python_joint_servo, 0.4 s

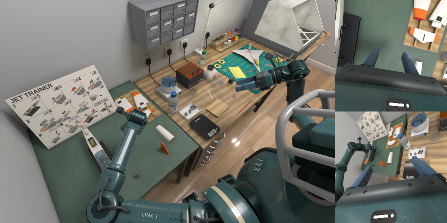R joints 54 42 -11 126 -94 90 38, 429 -145 1109, 48 70 -53, 56 -71 -43, 110. L joints 82 62 -79 101 -114 80 56, 543 348 899, 41 12 -90, 28 -96 0, 61. Torso joints 311. Base. Camera 91 378 1582, 55 -28 -78, -42 -91 2
right.servo_j([0.950, 0.731, -0.199, 2.191, -1.646, 1.565, 0.655])
right.gripper.move(0.110)
left.servo_j([1.426, 1.082, -1.380, 1.764, -1.990, 1.395, 0.978])
left.gripper.move(0.061)
torso.move(0.311)
base.move(0.000, 0.000, 0.000)

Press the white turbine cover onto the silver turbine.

right.servo_j([0.949, 0.731, -0.198, 2.192, -1.647, 1.564, 0.655])
left.servo_j([1.421, 0.881, -1.432, 1.813, -2.007, 1.496, 1.232])
